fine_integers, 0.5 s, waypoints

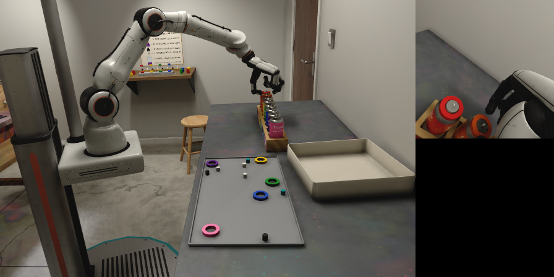R 808 162 131, 4 -1 -100, 94 -34 4, 27, tips 24 33 155, 24 100 157, 9 63 93, -14 60 82, -31 58 75. Base. Camera 142 -1244 517, 23 90 -36, 96 -27 -6
80800,16206,13082,25416,17909,325,2656,2364,3338,15451,2382,9969,15684,905,6279,9317,-1386,6020,8208,-3121,5837,7495,0,0,0

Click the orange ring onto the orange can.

80787,16129,13288,25411,17912,305,2621,2371,3340,15452,2384,9946,15675,905,6143,10528,-1377,5779,9240,-3090,5663,8302,-1,-17,0
